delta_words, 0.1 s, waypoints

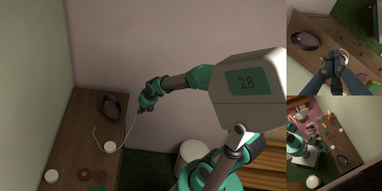R 96 1364 1093, -19 96 21, 94 24 -26, 4. Camera 2440, 6 74 67, 100 -8 0

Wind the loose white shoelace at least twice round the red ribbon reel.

R left 20 down 7 away 27 tipnear 1 cw 1 tipleft 1 close 4
